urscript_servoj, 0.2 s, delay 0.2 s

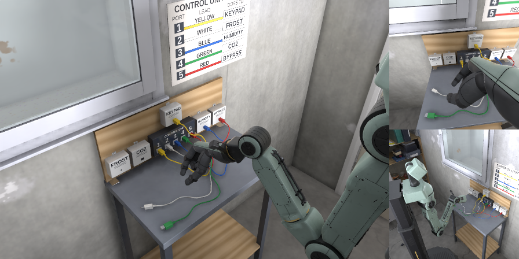R joints -32 0 139 6 -90 48, 443 312 143, -3 61 -79, 100 1 -3, 12, tips 19 34 148, 21 78 150, 8 53 90, -13 49 79. Torso joints 537. Base. Camera -260 513 834, 78 -25 -58, -32 -95 -1
servoj([-0.5589, 0.0053, 2.4240, 0.1133, -1.5752, 0.8315])
rq_move(229)
set_thumb([0.019, 0.034, 0.148])
set_index([0.021, 0.078, 0.150])
set_middle([0.008, 0.053, 0.090])
set_ring([-0.013, 0.049, 0.079])
set_torso([0.537])
set_base([0.000, 0.000, 0.0000])

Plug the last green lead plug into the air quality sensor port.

servoj([-0.6955, -0.1229, 2.3428, 0.0859, -1.3608, 0.8539])
rq_move(228)
set_middle([0.007, 0.053, 0.089])
set_ring([-0.014, 0.048, 0.079])
set_base([0.000, 0.000, 0.0007])
